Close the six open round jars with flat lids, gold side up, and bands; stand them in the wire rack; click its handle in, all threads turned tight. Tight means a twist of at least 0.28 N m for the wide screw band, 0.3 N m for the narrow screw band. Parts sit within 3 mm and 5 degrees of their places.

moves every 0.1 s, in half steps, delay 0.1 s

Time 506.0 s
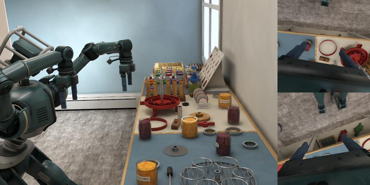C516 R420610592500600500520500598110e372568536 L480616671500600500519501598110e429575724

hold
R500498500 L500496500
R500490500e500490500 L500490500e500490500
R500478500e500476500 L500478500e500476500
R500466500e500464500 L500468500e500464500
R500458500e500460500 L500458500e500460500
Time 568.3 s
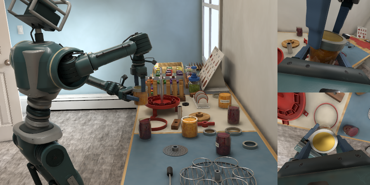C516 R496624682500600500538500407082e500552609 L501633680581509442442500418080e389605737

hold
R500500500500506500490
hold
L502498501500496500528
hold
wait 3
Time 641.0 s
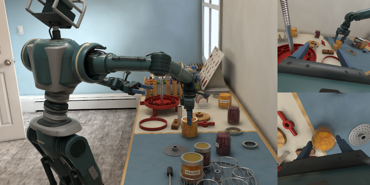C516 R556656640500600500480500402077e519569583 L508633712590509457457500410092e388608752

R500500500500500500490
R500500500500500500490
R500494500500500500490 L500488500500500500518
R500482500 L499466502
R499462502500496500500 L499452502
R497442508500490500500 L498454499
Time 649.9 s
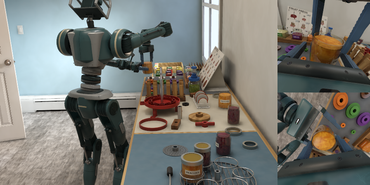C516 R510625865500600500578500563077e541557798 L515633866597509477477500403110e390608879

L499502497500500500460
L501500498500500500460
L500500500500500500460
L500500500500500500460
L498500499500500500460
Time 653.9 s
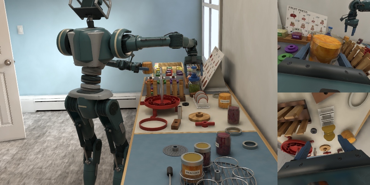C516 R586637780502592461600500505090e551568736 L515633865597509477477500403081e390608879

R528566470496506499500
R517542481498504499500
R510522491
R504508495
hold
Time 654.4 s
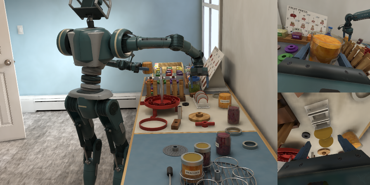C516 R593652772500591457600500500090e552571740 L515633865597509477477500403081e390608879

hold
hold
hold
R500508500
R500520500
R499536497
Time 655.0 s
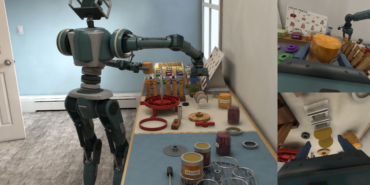C516 R593653772500591458600500500090e552571740 L515633865597509477477500403081e390608879

R499548497
R499546497
R501536498
R500528500
R500520500
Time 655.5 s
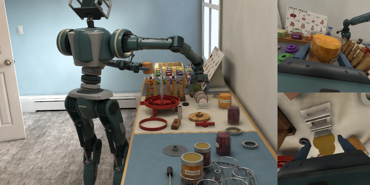C516 R593663771500591458600500500090e553574745 L515633865597509477477500403081e390608879

R500512500
R500508500
hold
hold
R498498499500500500484
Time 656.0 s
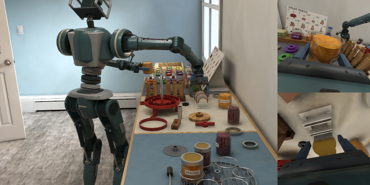C516 R593667771500591458600500500090e553575746 L515633865597509477477500403081e390608879

hold
R500500500
hold
R500500500500500500495
hold
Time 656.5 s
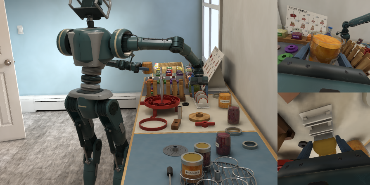C516 R592667771500591458600500500077e553575746 L515633865597509477477500403081e390608879

hold
R500488500
R500472500
R498450499
R497434503503500499500
R493428521509496499500
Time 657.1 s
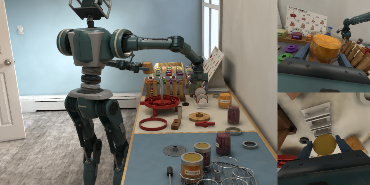C516 R592659772500591458600500500077e553573743 L515633866597509477476500403081e390608879

R484428545518490502500
R473432575531482502500
R463434599543478505500
R459434611547476506500
R458432612547474510500
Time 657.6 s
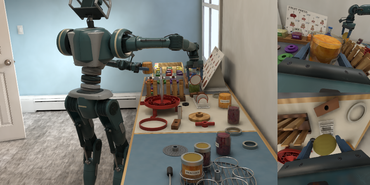C516 R586641790503599483599500514077e551570734 L515633865597509477476500403081e390608879

R452434610548474513500
R444436610550474514500
R432442608550474515500
R421446604550474520500
R408452597549472524500
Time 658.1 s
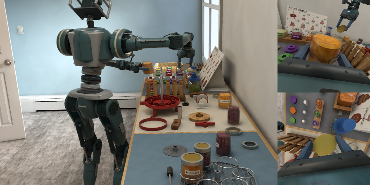C516 R571624819490596527593500537077e551568734 L515633865597509477477500403081e390608879

R400458590548472526500
R391466580548474527500
R385472574547474529500e502502513
R382474571544472531500e505502523
R383478567540474531500e509506535
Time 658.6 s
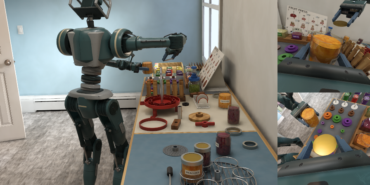C516 R543614841458571557580500559077e551569736 L515633865597509477477500403081e390608878

R396486561530478528500e510510544
R413494554524484523500e509510548
R431504546516490516500
R444512539507494509500
R450516540
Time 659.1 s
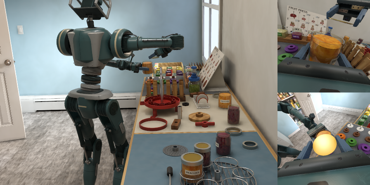C516 R520612856437546562570500571077e554571747 L515633865597509477477500403081e390608879

R454520539502500501500
R460520535502500501500
R468516529
R477512522
R487508512
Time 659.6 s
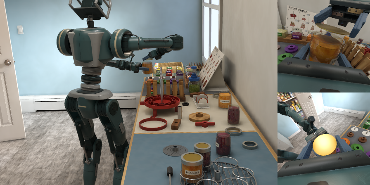C516 R509616865436545562569500572077e554574758 L515633865597509477477500403081e390608879

R494504504
hold
hold
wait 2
R500504500
R500506500
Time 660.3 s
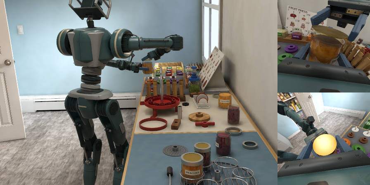C516 R508617866436545562569500572077e554574760 L515633865597509477477500403081e390608879

R500508500
R501508498
R501508498
hold
hold
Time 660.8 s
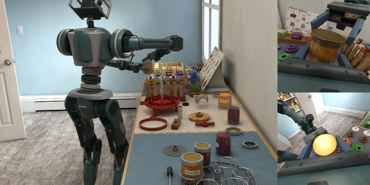C516 R508619866436545562569500572077e554575760 L515633865597509477477500403081e390608879

hold
hold
R498500499500500500513
hold
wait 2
R500500500
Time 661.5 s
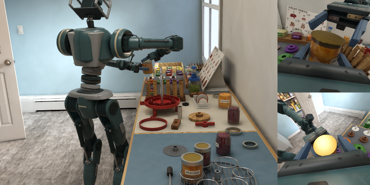C516 R508619866436545562569500572090e554575760 L515633865597509477477500403081e390608879

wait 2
R505488493
R513476488498502499514
R536464481494518494500
R554464479489534490500
R557476482485544488500
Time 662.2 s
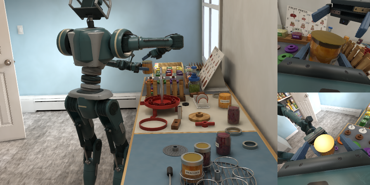C516 R514614864443548566575500566104e554572756 L515633866597509477476500403081e390608879

R553494487482546490500e495450473
R551504493482548491500e494444481
R552504491481548493500 L494498500
R551504488481548493500e494464492 L487498500
R551504486480548495500e498488493 L481496500
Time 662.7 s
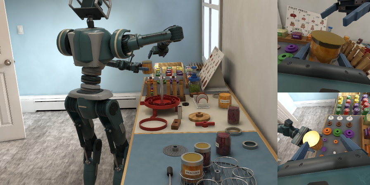C516 R528613860477563574596500529104e553559749 L515633865597509477477500403081e390608879

R556504486478554496500e502508501 L470498500
R568504482473566499500e503506510 L447498500
R576504476469576504500 L425496501
R578502472469580508500 L415496502
R571502472471578511500 L415496502
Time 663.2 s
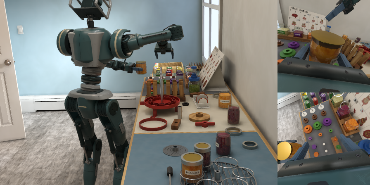C516 R545614855516580558596501472104e553558750 L501633866597510477477500403081e378609880

R562504473474568512500 L415496500
R548502479481554512500 L415496500
R531502485488538509500 L415498500e420478491
R517500493494522506500 L415496500
R508500496 L415498502
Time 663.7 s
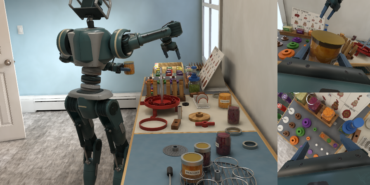C516 R558615850531590531571500429104e552553759 L479633866597510477477500403081e356606878

L417498500499502497500
L428496500
L443498499
L464498500
L479498499500500500500
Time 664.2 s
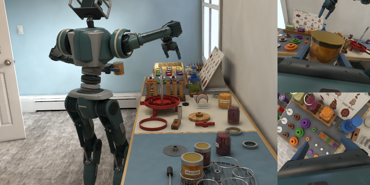C516 R559615850530591530569500428104e552553760 L460633866597509476476500403081e339600873

hold
hold
L500498500
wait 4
L500496500
hold
hold
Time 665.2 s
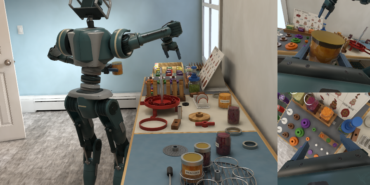C516 R559615850530591530570500428104e552553760 L458633866597509476476500403081e336599873

hold
B498499500
B492496498
B481490496
B469484494
B459479493
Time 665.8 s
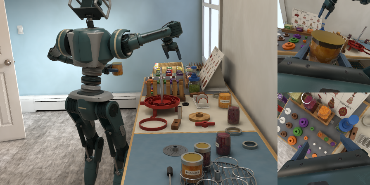C516 R559615844531591529569500428104e552553755 L459633861597509475475500403081e337599869

L499496496 B452476491
B446473489
B442471488
B441471489
B442471489
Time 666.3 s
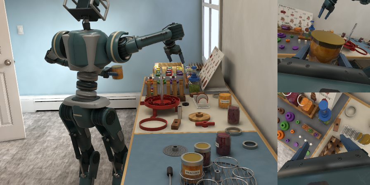C516 R560615807532591528566500425104e550553722 L461633828596509472472500404081e339599843

B446473489
B452476490
B460480492
L499498504 B469484494
B479489496
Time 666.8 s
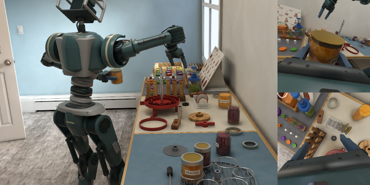C516 R560615773533590527564500423104e546553686 L461632797595509469468500405081e340599815

B490495498
B494496499
B489493498
B478486495
L501494492 B467479492
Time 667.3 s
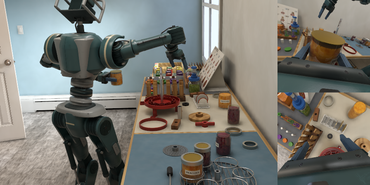C516 R560615765533591526563500422104e545553677 L461633790594509468467500405081e340599807

B458473491
B451469490
B447467488
B445466487
B445466488
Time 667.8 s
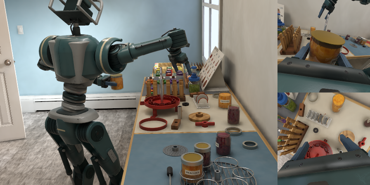C516 R561615729534591525560500420104e544553646 L464632759593509464464500407081e343599784

B447466489
B451469489
B457473490
B465478492
B474483494
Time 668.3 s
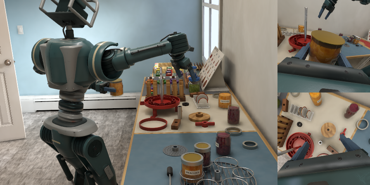C516 R561615692535591524557500418104e540553608 L465632725591509460460500408081e346599754

B484490496
hold
hold
hold
hold
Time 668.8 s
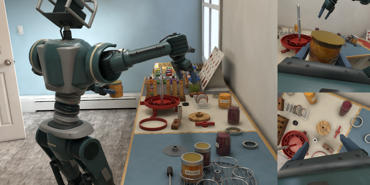C516 R561615685535591524556500417104e538553597 L465633719591509460459500409081e346599746

hold
hold
hold
R510510489 L511498498
R524524475 L527498495
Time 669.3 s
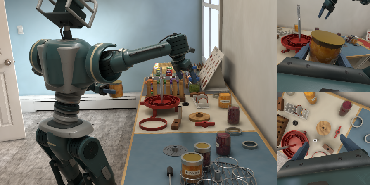C516 R561615685535591524556500417104e539553598 L465633719591509459459500409081e346599746

R545546457 L552498491
R560562445 L570498487
R568570435 L581498486
R569570431 L583496487
R569570431 L581498486
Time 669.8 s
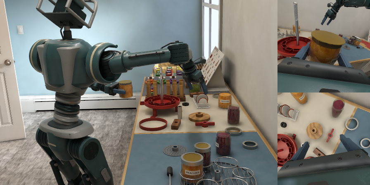C516 R575630671535591524556500417104e538560589 L482633716591509459459500409081e359604748

R571570432 L581498486
R571572432 L583498487500498500500
R568572433 L583498487
R568570433e498530493 L583498487e545506493
R568568435 L581498488e581498488
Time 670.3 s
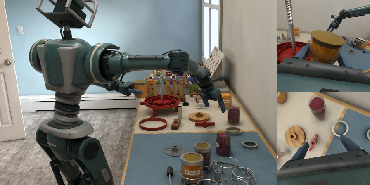C516 R593649653535591524556500417104e537568582 L504633712591509460460500408081e380608747

R561560441 L572498487
R551548452 L561496490
R534534465 L540498495
R520520479 L524496498
R510508491
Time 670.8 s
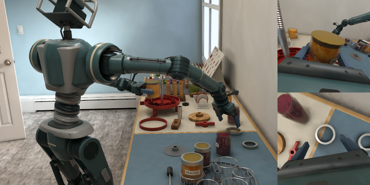C516 R606662640535591524556500417104e538574585 L520633710591509460460500408081e398608744

hold
hold
L500498500
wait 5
R497500501 L499498502
hold
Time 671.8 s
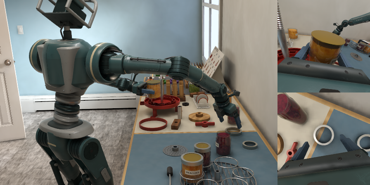C516 R607663640535591523556500417104e538575585 L520633709591509460460500408081e399608743

hold
hold
R505512504
R510524508
R513536511
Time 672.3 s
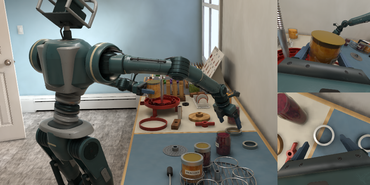C516 R608665640535591523556500417104e538575586 L520633710591509460460500408081e399608743

R516540510
R514536509
R510526508
R507516505
R504510501
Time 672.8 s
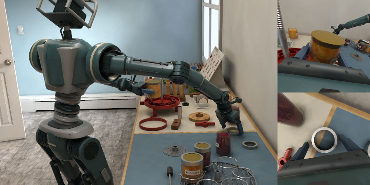C516 R611673643535591523556500417104e539582595 L520633710591509460460500408081e399608743

hold
hold
hold
R500500500501500498460
R500500500500500500460
R500500500500500500460
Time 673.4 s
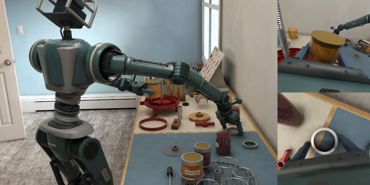C516 R611674643535590524556500417095e539583596 L520633710591509460460500408081e399608743

R500500500500500500460
R498500499500500500460
R498500499500500500490
R498492499500500500490
R498476499500500500490
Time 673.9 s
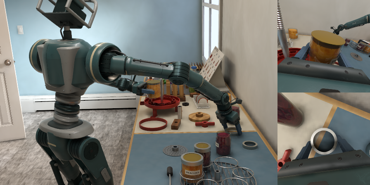C516 R611674643535591524556500417082e539583596 L520633710591509460460500408081e399608743

R489454507500492500500
R470432523500478500500 L498498499
R445422540500462500500
R422424557500448500500
R410428568500438500500
